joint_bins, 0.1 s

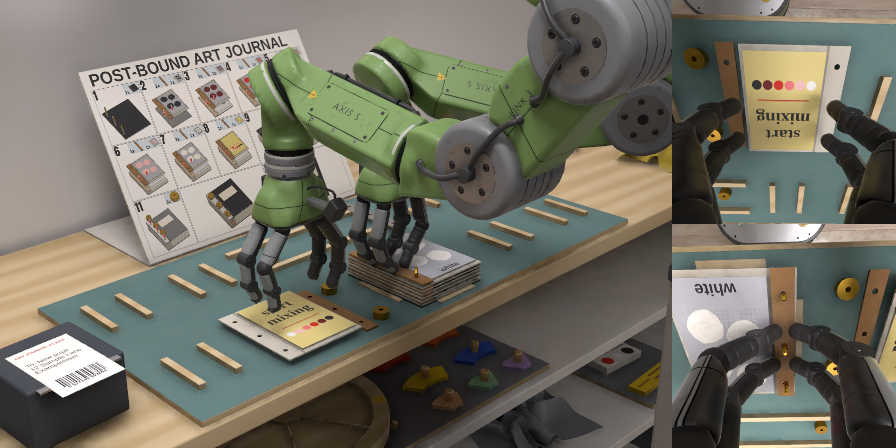R joints -38 -6 31 78 133 130 81, 392 43 56, 0 0 -100, 0 100 0, 5, tips 18 -9 146, 18 12 146, -18 12 146, -18 -11 146. L joints 2 -35 61 74 43 -124 -49, 397 207 69, 0 0 -100, 1 100 0, 76, tips 18 46 147, 18 -46 147, -18 -46 147, -18 46 147. Torso joints 770. Base. Camera -495 939 626, 69 -62 -38, -67 -74 -2

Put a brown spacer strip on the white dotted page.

128 127 131 129 125 133 125 28 128 127 128 128 129 128 128 129 128 128 127 128 128 130 123 126 125 134 124 155 128 128 128 128 128 128 128 128 128 128 128 128 128 128 128 128
